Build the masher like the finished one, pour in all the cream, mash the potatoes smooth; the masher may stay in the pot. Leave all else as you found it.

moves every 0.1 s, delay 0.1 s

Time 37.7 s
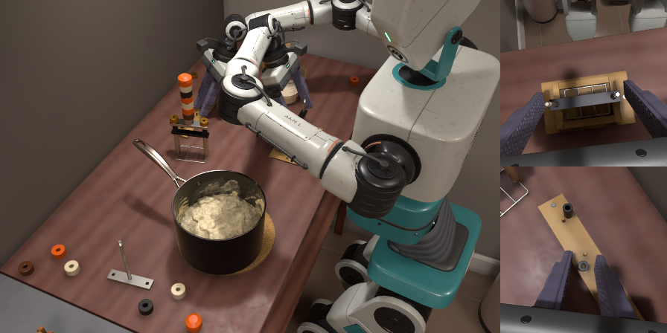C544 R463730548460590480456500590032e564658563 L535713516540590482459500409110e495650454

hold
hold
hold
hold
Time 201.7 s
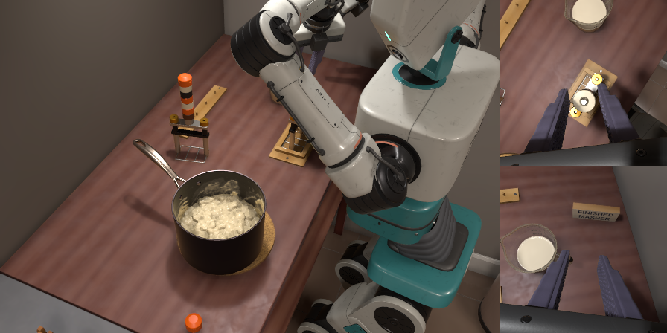C544 R552684585459583538567500574040e649650578 L532678519491595530596500527040e505606432

L504491481
L503488467498500500500
L500490456497500500512
L491496450497500499500e489498456
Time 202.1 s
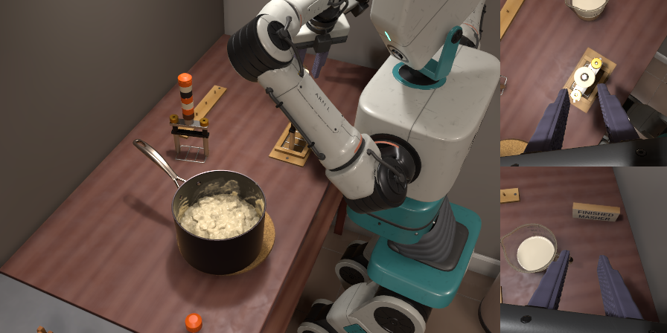C544 R552684585459583538567500574040e649651578 L533675509492596528596500527040e504604426

L482504448497500499500
L476508449497500499500
L475510450496500499500
L475511449496499499500
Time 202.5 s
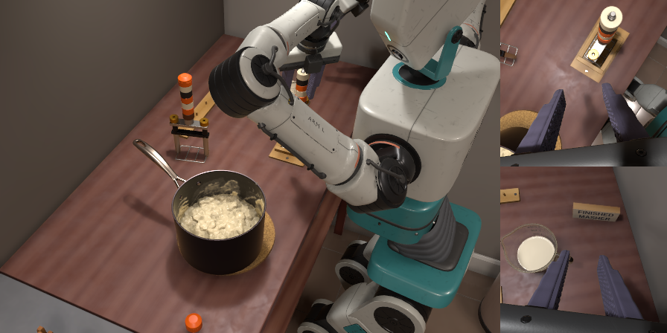C544 R552684585459583538567500574040e649651578 L525676487493597525596500527052e498606405

L475511449496499499500e492522449
L474511449496500499500e496524449
L474510450496500499500e499528449
L474510450496500500500e502532451
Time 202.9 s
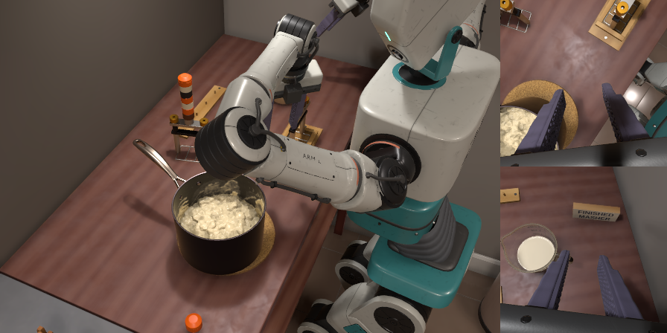C544 R552684585459583538567500574040e649651578 L515680465495598521596499527052e493616383

L474511449496500500500e506535452
L475510449496500500500e510537454
L474510449496500499500e514538458
L474510450496500499500e517538461
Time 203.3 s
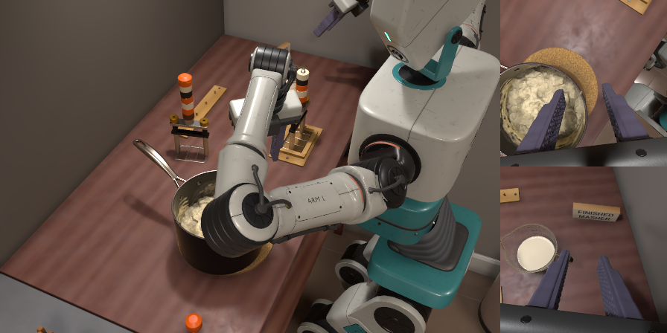C544 R552684585459583538567500574040e649651578 L504685443496598517596500527052e496632361

L474510450496500500500
L474511449496500500500
L474511449496500500500
L474510449496499500500
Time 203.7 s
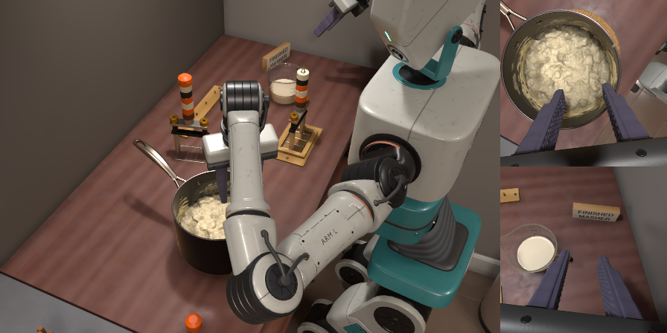C544 R552684585459583538567500574040e649651578 L493689422497599513596499527052e505650346

L475510450496499499500
L477509454496500499500
L479508459
L479510460497500500500e517511491
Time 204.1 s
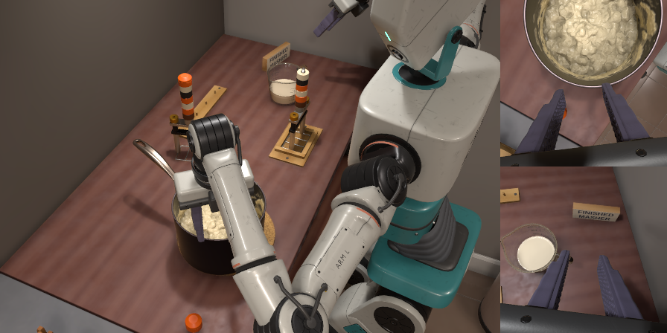C544 R552684585459583538567500574040e649651578 L483693402498600510596499527052e514662339

L478515457496500500500e518507491
L479524458496500500500e520504491
L482536465496500500500e521501491
L487545475496500500500e518499493
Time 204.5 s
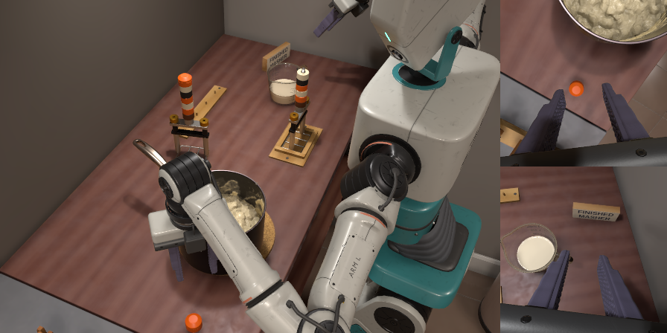C544 R552684585459583538567500574040e649651578 L474701385499600506596499527052e522667334

L493549486496500500500
L497545494497500500500
L500534499498500500500
L500521500
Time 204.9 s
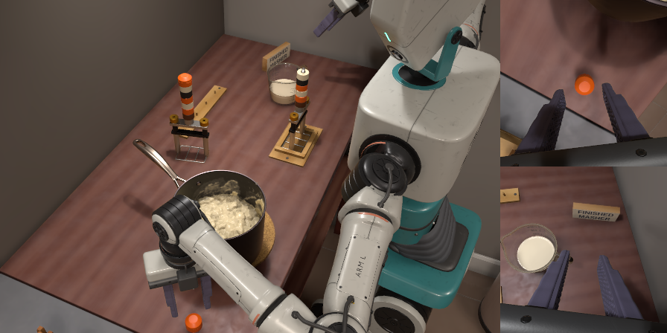C544 R552684585459583538567500574040e649651578 L471721379501600501596499527052e528666332

L500509500
hold
hold
hold
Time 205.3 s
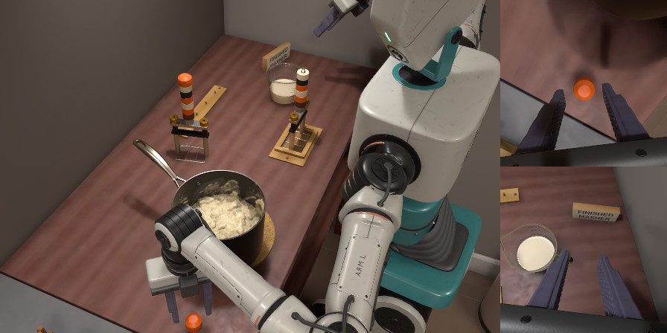C544 R552684585459583538567500574040e649651578 L472725379500600500596500527052e529666332

L500505499
L500510498
L500516499
L500519499
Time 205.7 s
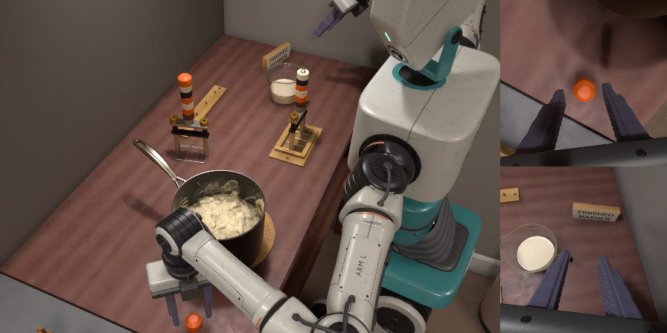C544 R552684585459583538567500574040e649651578 L472728379500600501596500527052e530666331

L500517500
L500512500
L500506500
hold
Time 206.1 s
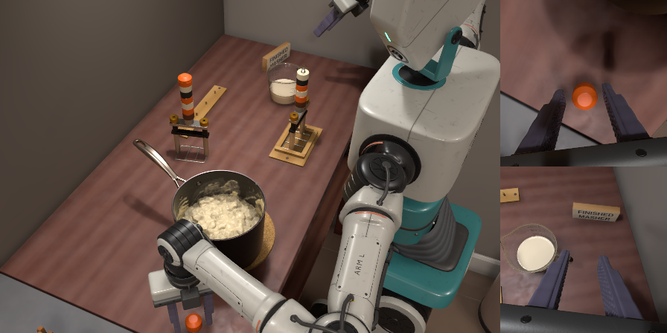C544 R552684585459583538567500574040e649651578 L472734379500600500596499527052e530665331

hold
L500500500499500500460
L500500500499500500460
L500500500500500500460
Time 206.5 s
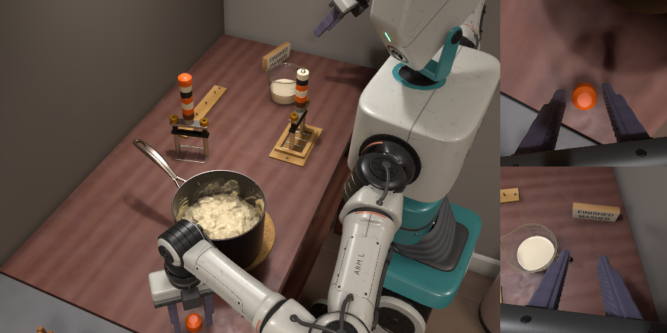C544 R552684585459583538567500574040e649651578 L472734379500600500596500527052e530665331

hold
hold
L500500500500500500467
hold
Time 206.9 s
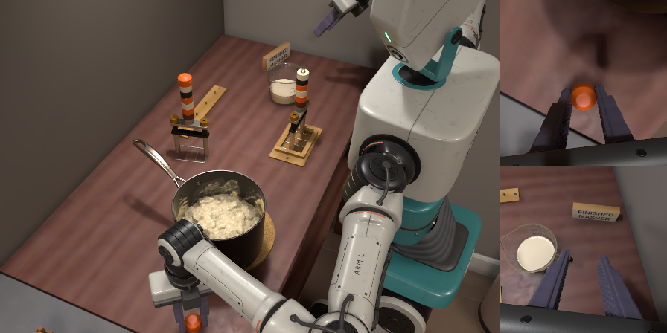C544 R552684585459583538567500574040e649651578 L472735379500600500596500527033e530665331

hold
hold
hold
L502492501e503505499
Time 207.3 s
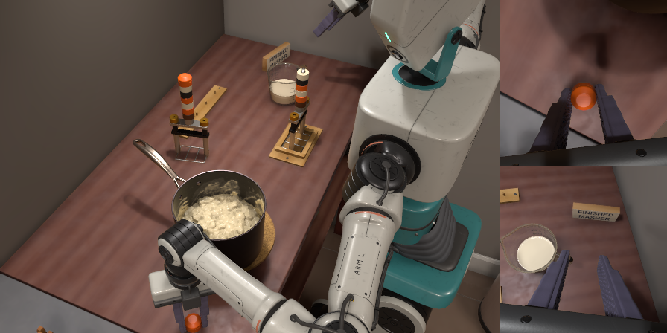C544 R552684585459583538567500574040e649651578 L472735379500600500596500527032e530665331

L506484502
L511473504501499500500
L515465506502499500500
L519458511503498499500
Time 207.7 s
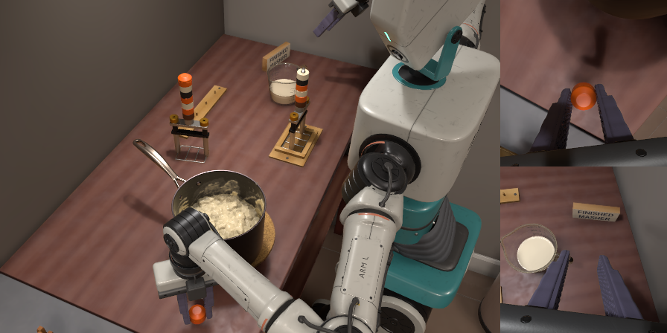C544 R552684585459583538567500574040e649651578 L475726380500600501596500528032e532667331

L521455515504498499500
L521455520505498499500
L521457525505498499500
L520460530505498499500
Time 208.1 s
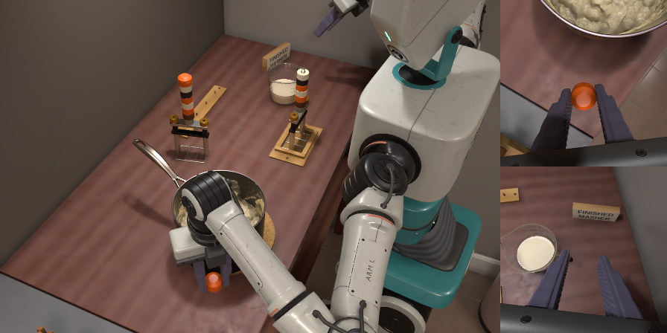C544 R552684585459583538567500574040e649651578 L484706387499600507595498531032e532667331

L520463535505498499500
L520466539505499499500
L519470541505499500500
L518473544505498500500
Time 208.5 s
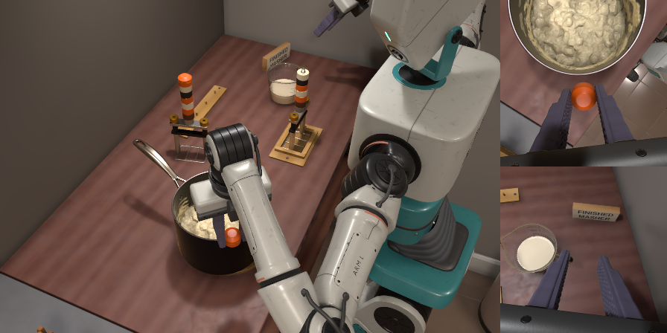C544 R552684585459583538567500574040e649651578 L493691402499599514594496533032e523663334

L518475547505498500500
L517478548504499500500
L517480549504500500500
L516483550504500500500e468471533
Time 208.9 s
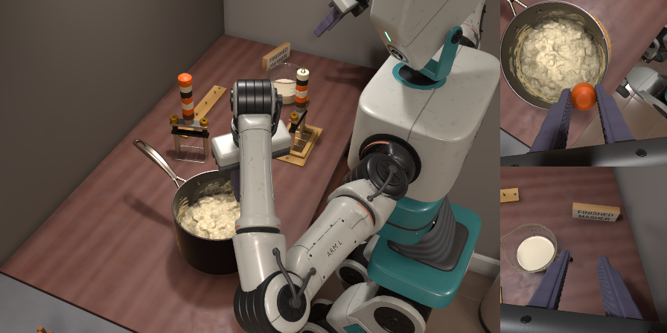C544 R552684585459583538567500574040e649650578 L500680422497598519594496535032e507655343

L516485550503499500500e471468537
L516486550e473467542
L515488551502500500500
L515490551
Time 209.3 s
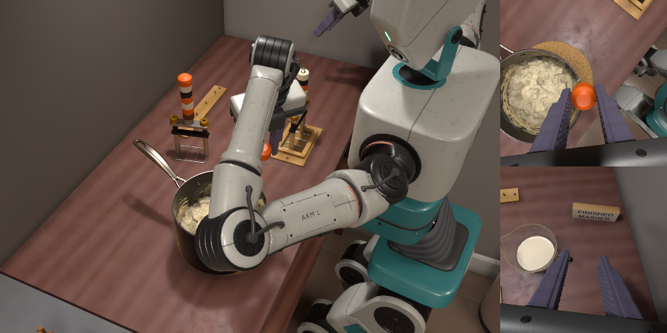C544 R552684585459583538567500574040e649650578 L507674444497598521593495536032e493641360

L515491551500501501500
L515492551
L515493551499501500500e495475555
L515495551499501500500e500477555
